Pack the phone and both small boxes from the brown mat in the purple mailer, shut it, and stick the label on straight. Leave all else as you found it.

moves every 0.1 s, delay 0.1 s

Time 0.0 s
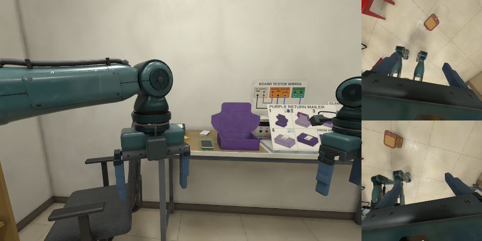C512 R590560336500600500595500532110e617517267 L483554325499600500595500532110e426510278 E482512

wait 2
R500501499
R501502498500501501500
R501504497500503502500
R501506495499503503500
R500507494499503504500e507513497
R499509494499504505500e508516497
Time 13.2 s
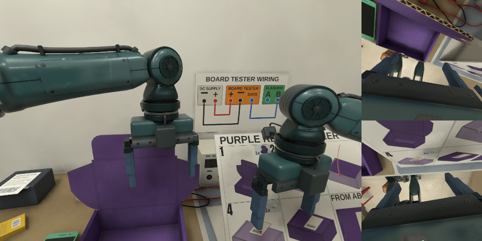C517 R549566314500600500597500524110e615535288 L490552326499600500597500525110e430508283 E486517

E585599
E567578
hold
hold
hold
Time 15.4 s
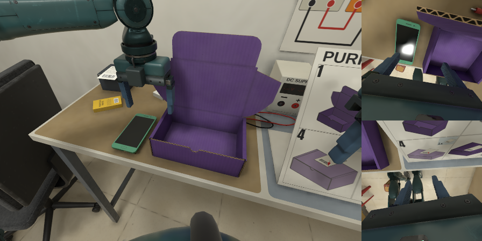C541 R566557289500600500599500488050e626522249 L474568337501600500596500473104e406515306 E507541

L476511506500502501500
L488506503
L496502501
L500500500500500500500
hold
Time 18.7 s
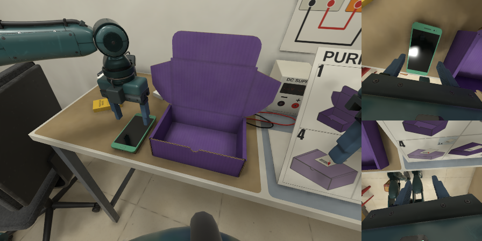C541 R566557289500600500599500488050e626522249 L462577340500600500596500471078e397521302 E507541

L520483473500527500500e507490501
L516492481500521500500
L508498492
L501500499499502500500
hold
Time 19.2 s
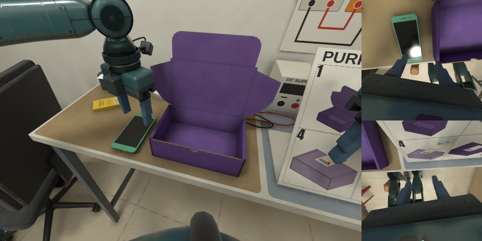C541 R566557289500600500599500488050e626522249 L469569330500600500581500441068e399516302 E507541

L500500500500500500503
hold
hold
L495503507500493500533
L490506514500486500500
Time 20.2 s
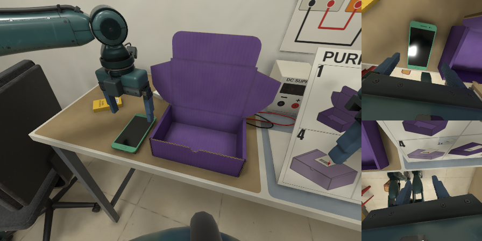C541 R566557289500600500599500488050e626522249 L463574339500600500594500466104e397521303 E507541

L499533501e500509503
L500526500
L500520500
L500511500
hold
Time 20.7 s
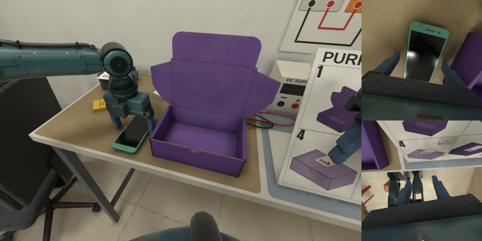C541 R566557289500600500599500488050e626523249 L461591340500600500596500471104e397526304 E507541

hold
L500500499500500500465
hold
hold
hold
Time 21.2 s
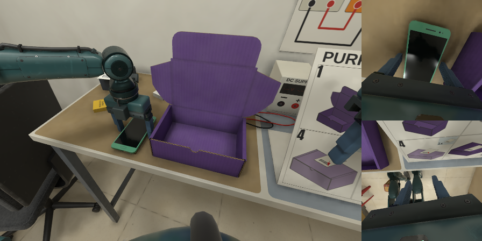C541 R566557289500600500599500488050e626523249 L461593340500600500596500471088e397527304 E507541

hold
hold
L500497500
L500487500
L500474500
L501459500
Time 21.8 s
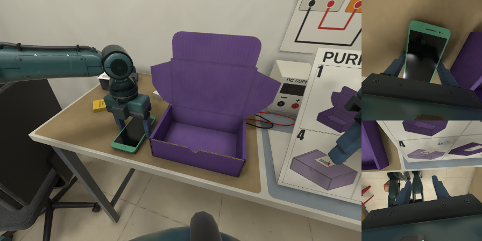C541 R566557289500600500599500488050e626522249 L461591340500600500596500471077e396526304 E507541

L502451496500503500500
L505457483500512501500e500481493
L508470469500521501500e497485492
L511484462500527500500e498490494
L514491463500529500500
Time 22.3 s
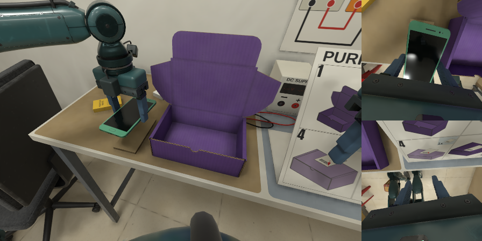C541 R566557289500600500599500488050e626522249 L463571334500600500590500457077e396518301 E507541

L518495470500529500500
L523497478499530500500
L529499488499529500500
L534501497500529500500
L539502504500529500500e535498519
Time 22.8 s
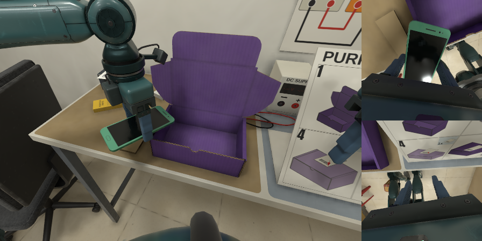C541 R566557289500600500599500488050e626522249 L474568320500600500556500417077e401516304 E507541

L541502509500529499500e538499518
L542503510500529499500e540501516
L542503511501529499500e540503514
L541502511501528500500
L538502510501526500500
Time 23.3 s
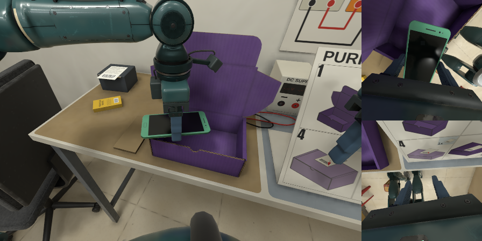C541 R566557289500600500599500488050e626522249 L495570324500600500505500400077e422516313 E507541

L531502508500521499500
L522501506500515499500
L511500503500508499500
hold
hold
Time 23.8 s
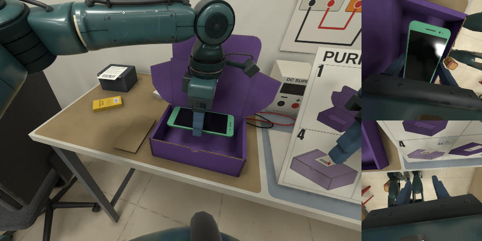C541 R566557289500600500599500488050e626522249 L509571327500600500473499404077e435519316 E507541

hold
L500509500
L499519500
L499528500e499510503
L499531500501500500500
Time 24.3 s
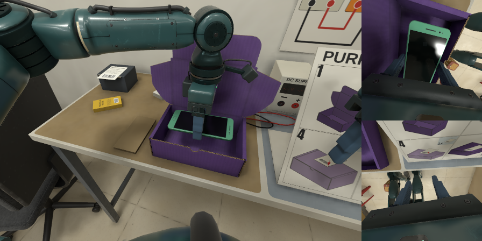C541 R566557289500600500599500488050e626522249 L509573327500600500473500404077e435521317 E507541

L499533500
L499531500
L500524500
L500517500
L500508500
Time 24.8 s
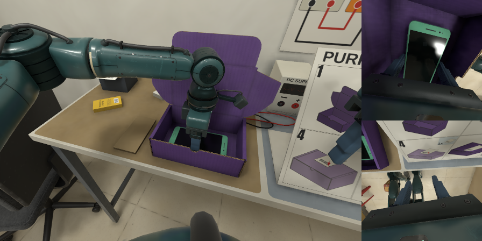C541 R566557289500600500599500488050e626522249 L509591327500600500472500404077e435528318 E507541

L500503500
hold
hold
L500500500500500500511
hold
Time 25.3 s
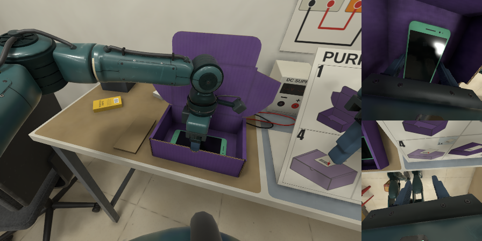C541 R566557289500600500599500488050e626522249 L509593328500600501472500404077e435529318 E507541

hold
hold
L500493500
L500480500
L500464500e500480496
L500451500e501474494
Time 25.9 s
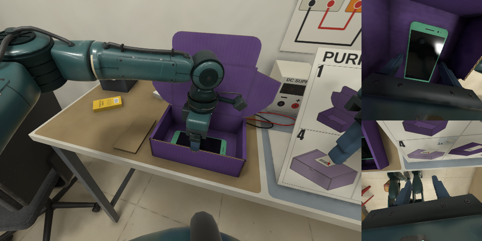C541 R566557289500600500599500488050e626522249 L509589328500600501472501404088e435528318 E507541

L501441500e502470492
L500438500e503471491
L495439501500498500500e499473490
L486443503500496499500e491476489
L472451507501492497500e476480488
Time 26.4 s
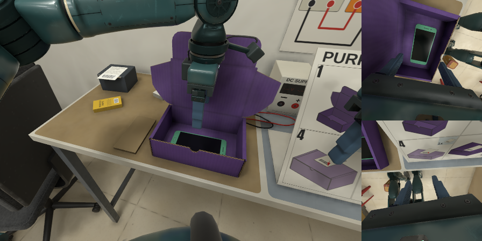C541 R566557289500600500599500488050e626522249 L508560328500600501473501404088e435514314 E507541

L457463510501488496500
L447472512501485495500
L445475513502485494500
L445476513502484495500
L444475514502484495500e457499478
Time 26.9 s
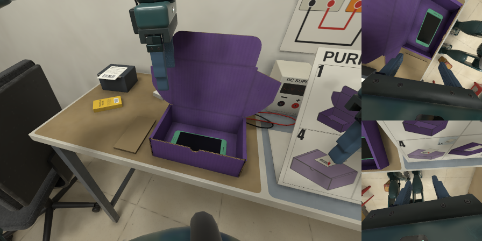C541 R566557289500600500599500488050e626522249 L486541333508600504495504400088e415509307 E507541

L450478521502483494500
L458482535502481493500
L474491549502480493500
L493502558502482494500
L507512562502483495500e524503516
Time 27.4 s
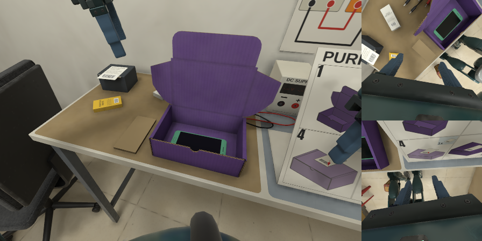C541 R566557289500600500599500488050e627522249 L463531348517598511528506404088e401510300 E507541

L514520560502483495500e527506517
L516529555503482494500e525511518
L518540547503483494500e519517516
L520547542503483494500
L521551538503483494500
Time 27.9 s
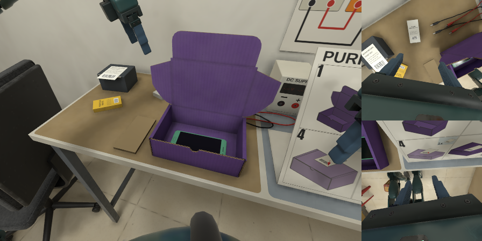C541 R566557289500600500599500488050e626522249 L468543376522595520556504417088e413515309 E507541

L520550535503484494500
L519549532502485494500
L517540527502488495500
L514531520502491497500
L509518512502494498500e510506504
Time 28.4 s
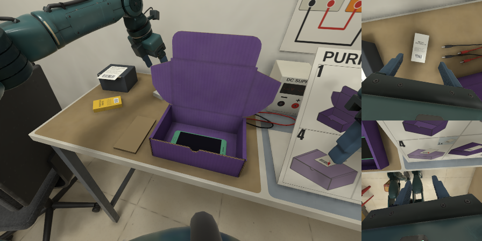C541 R566557289500600500599500488050e626522249 L477567393524592530577500436088e422527316 E507541

L504509505
hold
L501501500
hold
L501500500
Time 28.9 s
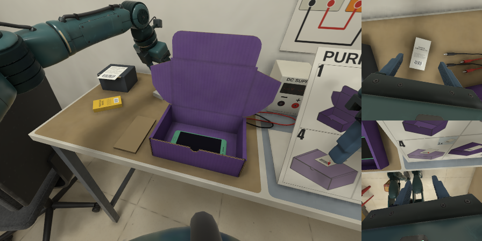C541 R566557289500600500599500488050e626522249 L479572397524591533580500440088e424528317 E507541

hold
L500501500500500500496
L499509500500501500500
L498519500
L498527500500502500500
L498530500500502500500
L499529500
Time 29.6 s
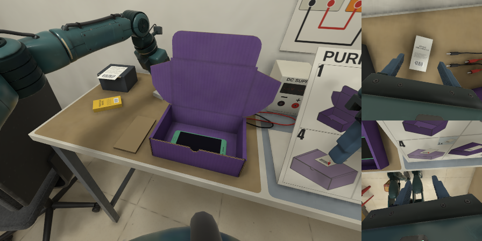C541 R566557289500600500599500488050e626522249 L479578397525591532579500439084e423532317 E507541

L499525500
L500520500
L500516500
L500510500e500501500
hold
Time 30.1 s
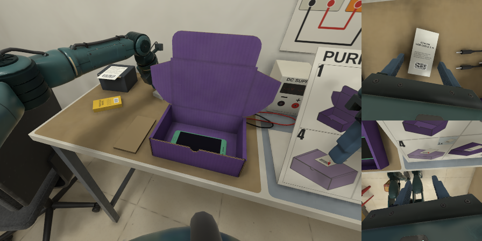C541 R566557289500600500599500488050e626522249 L478591397525591532578500438084e422538317 E507541

hold
hold
L500500500500500500466
hold
hold
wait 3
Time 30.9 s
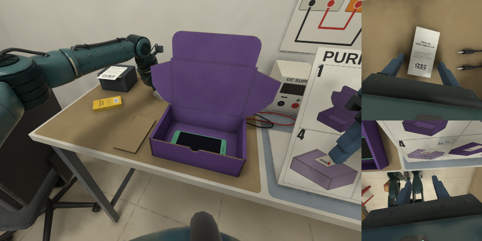C541 R566557289500600500599500488050e626522249 L478592397525591532578500438080e422538317 E507541

hold
hold
hold
hold
L500498500500500500495
L500487500
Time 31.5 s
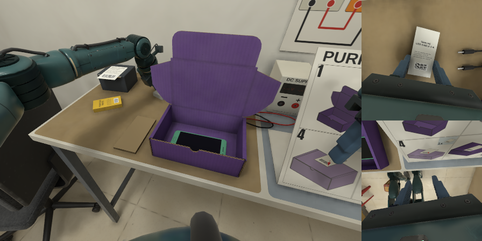C541 R566557289500600500599500488050e626522249 L478592397525591532578500438055e422538317 E507541

L500473500
L499458499
L497450496
L486451486500499500500e482475491
L473458475500497500500e464477484
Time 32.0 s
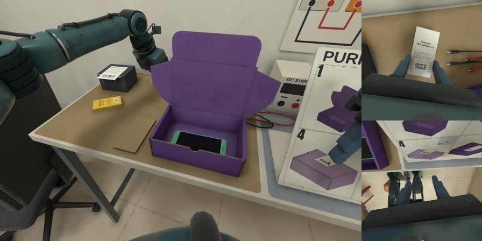C541 R566557289500600500599500488050e626522249 L477573395525591532579500438055e422531317 E507541

L465469464499495500500e453483478
L465477457499495500500e450488473
L471487449499495500500e452492470
L478495444499495500500
L483501440499495500500
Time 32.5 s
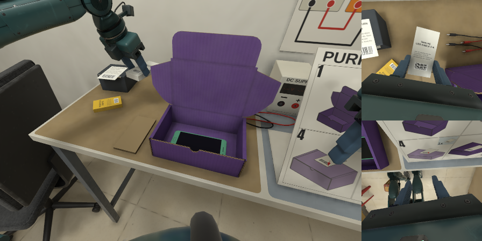C541 R566557289500600500599500488050e626522249 L463560378523591535583501444055e399523305 E507541

L487504439499495500500
L493506439498495500500
L501507441498495500500e481500479
L520508451499494500500
L539509463499494500500
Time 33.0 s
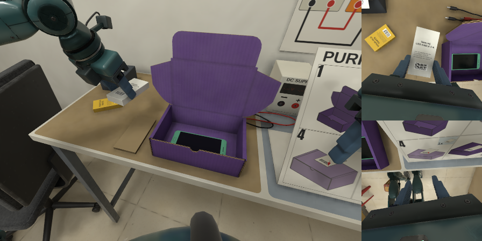C541 R566557289500600500599500488050e626522249 L458561347519591536588500453055e383524291 E507541

L552510474499495501500
L556510481499495501500e544483533
L558510483499495500500e551482532
L559509485500495499500e556485529
L558508485500495499500e559488525
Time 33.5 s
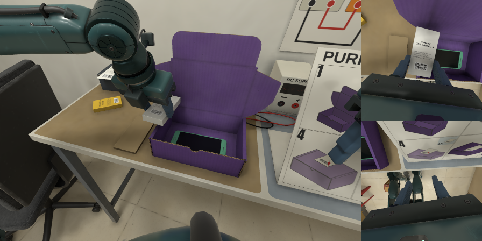C541 R566557289500600500599500488050e626522249 L486566332515591538593501463055e400517303 E507541

L557508485500495500500e561489520
L554507486500496500500e560491514
L548507487500496500500
L537506490500497499500
L526504493501498499500
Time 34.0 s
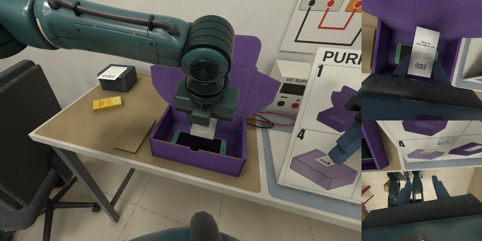C541 R566557289500600500599500488050e626522249 L512570326512592538595501470055e431511313 E507541

L513501497
L505500499500500500500
hold
hold
L500512500
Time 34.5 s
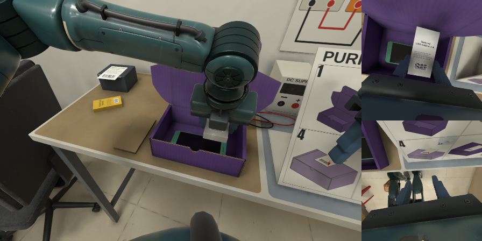C541 R566557289500600500599500488050e626522249 L519571324512591539596500472055e439512313 E507541

L501524501
L502533502
L502534502e506514505
L501529500
L500521500
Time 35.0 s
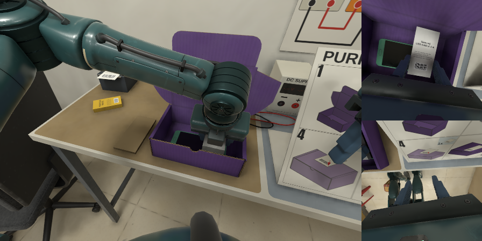C541 R566557289500600500599500488050e626522249 L520584325511591539596500472055e441517316 E507541

L500511500
hold
hold
L500500500500500500500
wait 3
L500500500500500500511
hold
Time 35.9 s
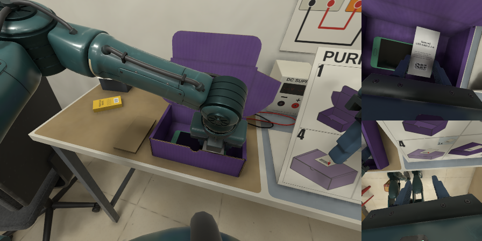C541 R566557289500600500599500488050e626522249 L520588325512591539596500472055e442519316 E507541

hold
hold
hold
L500491500
L500478500
L496464502499501500500
